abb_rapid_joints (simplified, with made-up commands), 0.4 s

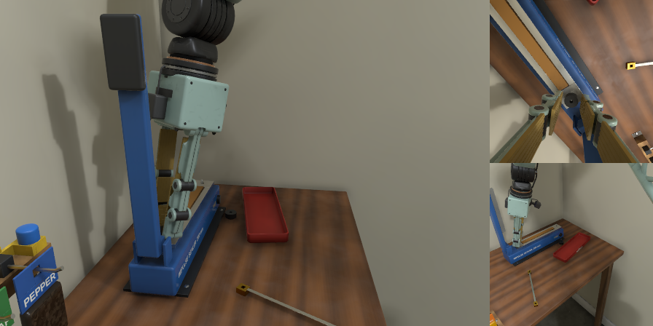R joints 11 49 95 22 32 -77, 902 -98 104, 15 17 -97, -74 67 0, 36. Torso joints 160. Camera 692 451 400, 13 -94 -32, -99 -14 1
MoveAbsJ [10.7,48.8,94.5,22.1,31.7,-77.0], v10, fine, tool0;
g_MoveTo 35.6;
Set_torso [160.5];

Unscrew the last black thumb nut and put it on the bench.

MoveAbsJ [8.7,47.2,98.5,16.0,23.8,-42.8], v80, fine, tool0;
